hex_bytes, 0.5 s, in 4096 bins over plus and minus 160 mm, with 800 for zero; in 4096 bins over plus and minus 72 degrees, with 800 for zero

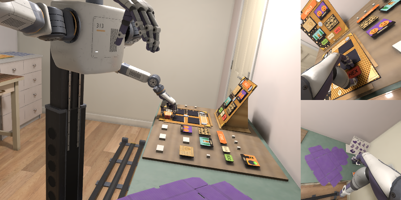R -32 39 669, 0 100 0, 82 0 -57, 96, tips 15 -12 123, 21 106 124, 4 106 125, -13 107 122, -28 104 102. L 156 488 1487, 0 100 0, -100 0 8, 37, tips 15 -21 125, 24 -73 126, 6 -74 125, -10 -40 64, -21 -39 58. Base. Camera 517, 3 26 96, 99 -10 0

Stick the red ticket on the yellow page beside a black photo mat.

8008008008008008000008008008008008008008008008008008008008008008007F77FD7B68008008009EB800800800800810800800816800801801817801800815800800800
